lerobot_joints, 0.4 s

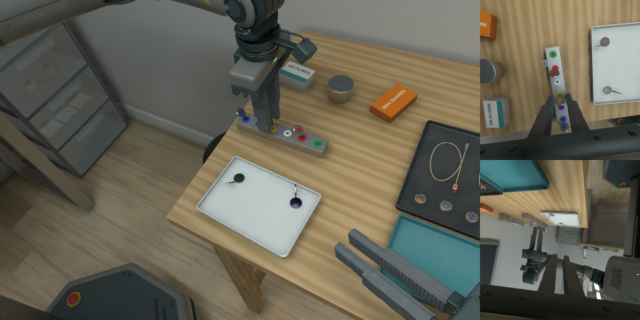R joints 89 34 -113 58 0 88 69, 648 -135 150, -41 89 -21, -91 -42 0, 13. L joints 79 35 -78 96 -98 96 14, 638 189 48, 0 -1 -100, -71 -71 0, 28. Torso joints 624. Camera 538 -269 572, 3 59 -81, 96 -25 -15
{"right_j1.pos": 88.8, "right_j2.pos": 33.8, "right_j3.pos": -112.7, "right_j4.pos": 57.7, "right_j5.pos": -0.3, "right_j6.pos": 88.4, "right_j7.pos": 69.5, "right_grip.pos": 11, "left_j1.pos": 78.9, "left_j2.pos": 35.4, "left_j3.pos": -77.7, "left_j4.pos": 95.9, "left_j5.pos": -98.5, "left_j6.pos": 96.2, "left_j7.pos": 13.9, "left_grip.pos": 22, "t1.pos": 623.7}

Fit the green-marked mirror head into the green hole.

{"right_j1.pos": 88.8, "right_j2.pos": 33.8, "right_j3.pos": -112.7, "right_j4.pos": 57.7, "right_j5.pos": -0.3, "right_j6.pos": 88.4, "right_j7.pos": 69.5, "right_grip.pos": 11, "left_j1.pos": 81.4, "left_j2.pos": 35.3, "left_j3.pos": -76.7, "left_j4.pos": 97.1, "left_j5.pos": -96.1, "left_j6.pos": 98.6, "left_j7.pos": 9.8, "left_grip.pos": 22, "t1.pos": 623.7}
